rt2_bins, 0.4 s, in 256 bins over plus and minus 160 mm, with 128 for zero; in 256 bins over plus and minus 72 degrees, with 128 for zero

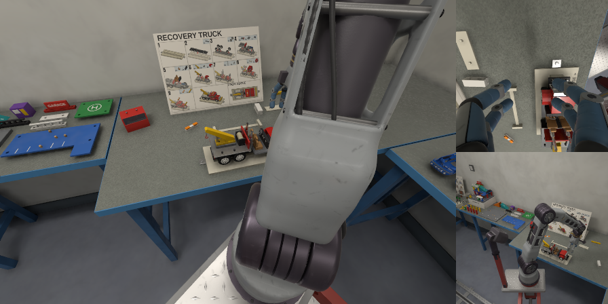R 542 -375 902, 6 11 -99, -85 53 1, 67, tips 18 -41 147, 18 41 147, -18 42 147, -18 -42 147. Base. Camera 299 134 1271, 48 -48 -73, -71 -70 0

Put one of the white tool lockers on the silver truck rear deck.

0 191 90 105 121 132 124 118 128 128 128 128 128 128 128 128 128 128 128 128 128 128 128
